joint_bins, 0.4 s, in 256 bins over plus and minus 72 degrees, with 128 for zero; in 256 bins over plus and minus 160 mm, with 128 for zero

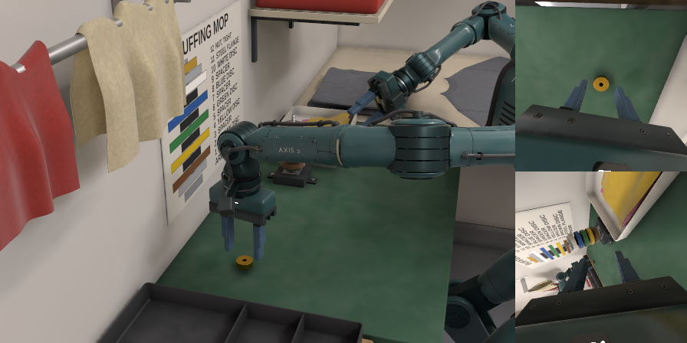R joints 104 69 -115 133 -135 21 -44, 448 -122 113, 59 66 -46, -31 -35 -89, 50. L joints 106 45 -120 65 109 -79 -87, 565 376 44, -1 -1 -100, 98 -21 -1, 50. Torso joints 276. Base. Camera 229 1330 700, 28 -85 -44, -95 -30 -1

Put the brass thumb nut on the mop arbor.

128 128 128 128 128 128 128 117 124 128 128 129 127 131 128 110 128 128 128 128
